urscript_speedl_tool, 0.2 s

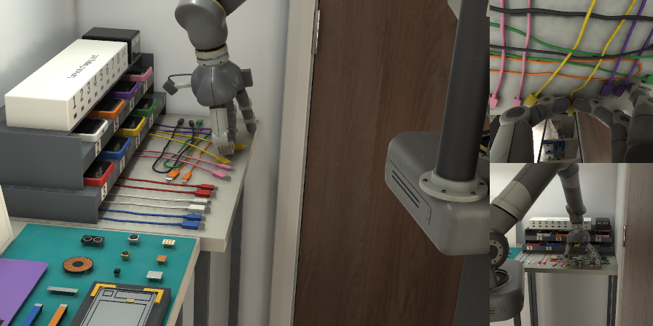R -6 556 1390, 20 98 6, 11 -9 99, 5, tips 0 -15 158, 30 103 172, 0 13 160, -30 95 176. Base. Camera 1415, 2 39 92, 100 -4 0

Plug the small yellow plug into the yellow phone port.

speedl(in_tool([0.000, 0.000, 0.000, 0.00, 0.00, 0.00]), a=5)
rq_move(255)
set_thumb([0.000, 0.000, 0.000])
set_index([0.000, 0.000, 0.000])
set_middle([0.000, 0.000, 0.000])
set_ring([0.000, 0.000, 0.000])
set_base([0.000, 0.000, 0.00])
